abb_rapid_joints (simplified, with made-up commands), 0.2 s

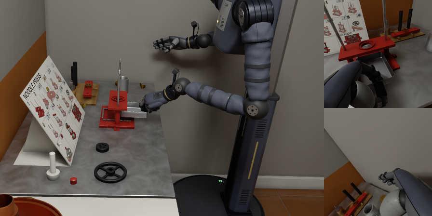R joints -63 28 11 140 121 30 -17, 324 -339 250, 85 35 -39, 41 -91 7, 96, tips 15 -12 123, 21 106 124, 4 106 125, -13 107 122, -28 104 102. L joints -12 13 -35 109 -2 -45 49, 380 -7 56, 3 -49 -87, -100 -1 -3, 31, tips 16 -24 124, 25 -70 125, 7 -70 125, -10 -43 56, -22 -42 51. Torso joints 783. Base. Camera 525 1421 738, -12 -90 -42, -99 9 9
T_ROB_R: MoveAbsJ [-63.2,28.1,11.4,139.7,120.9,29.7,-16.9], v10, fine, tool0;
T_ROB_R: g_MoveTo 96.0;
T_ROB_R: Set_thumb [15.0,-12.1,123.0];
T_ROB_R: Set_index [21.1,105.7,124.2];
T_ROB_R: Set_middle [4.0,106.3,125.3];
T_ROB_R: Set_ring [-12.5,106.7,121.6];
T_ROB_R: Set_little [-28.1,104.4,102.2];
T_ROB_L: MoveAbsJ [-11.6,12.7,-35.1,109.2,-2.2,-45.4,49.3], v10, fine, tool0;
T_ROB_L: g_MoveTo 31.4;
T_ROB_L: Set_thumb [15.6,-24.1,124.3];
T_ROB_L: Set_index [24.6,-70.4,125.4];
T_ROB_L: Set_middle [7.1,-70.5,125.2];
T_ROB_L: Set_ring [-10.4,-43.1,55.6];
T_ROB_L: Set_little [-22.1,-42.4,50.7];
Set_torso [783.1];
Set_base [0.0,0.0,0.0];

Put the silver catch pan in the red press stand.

T_ROB_R: MoveAbsJ [-63.1,28.0,11.4,139.7,120.9,29.7,-16.9], v10, fine, tool0;
T_ROB_R: Set_thumb [14.9,-12.0,123.1];
T_ROB_R: Set_index [21.1,105.6,124.3];
T_ROB_R: Set_ring [-12.6,106.7,121.6];
T_ROB_L: MoveAbsJ [-11.6,12.7,-35.0,109.2,-2.2,-45.1,49.3], v10, fine, tool0;
T_ROB_L: g_MoveTo 16.4;
T_ROB_L: Set_thumb [20.4,-66.4,105.2];
T_ROB_L: Set_index [21.2,-46.4,117.4];
T_ROB_L: Set_middle [5.6,-48.5,116.1];
T_ROB_L: Set_ring [-10.6,-43.4,55.5];
T_ROB_L: Set_little [-21.7,-42.3,50.6];
